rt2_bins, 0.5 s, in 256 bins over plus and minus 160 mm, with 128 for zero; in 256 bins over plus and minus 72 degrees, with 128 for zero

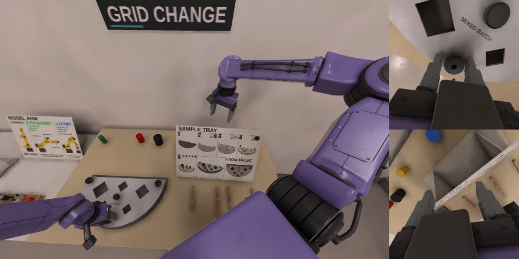R 452 -352 326, 0 0 -100, -90 -44 0, 74. L 363 251 63, 0 0 -100, -15 -99 0, 43. Base. Camera 119 -37 732, 58 -31 -75, -47 -88 0

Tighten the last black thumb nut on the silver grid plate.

0 128 128 128 128 128 128 53 128 128 128 128 128 231 139 128 128 128
